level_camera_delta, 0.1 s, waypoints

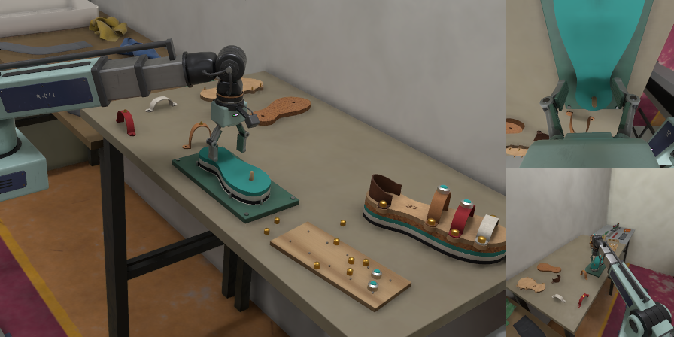R -13 729 1406, 1 100 0, -77 1 -63, 73. Base. Camera 795, 3 48 88, 100 -7 0

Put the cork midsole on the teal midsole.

R522492569500464501500
